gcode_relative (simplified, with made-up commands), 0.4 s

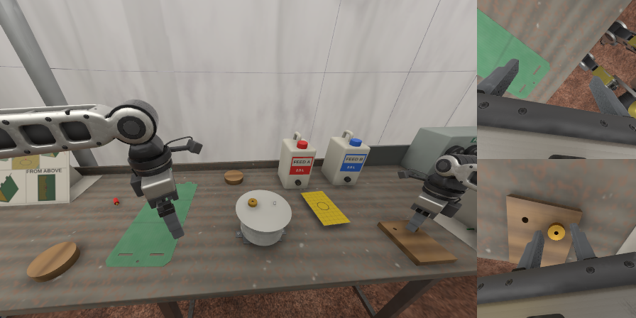R 503 -523 44, 0 0 -100, 54 -84 0, 41. L 381 169 183, 4 -8 -100, -87 -50 0, 110. Base. Camera 131 6 460, 88 5 -48, 6 -100 0

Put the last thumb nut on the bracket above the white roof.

T1 G91 G1 X0.0 Y-0.1 Z-7.5
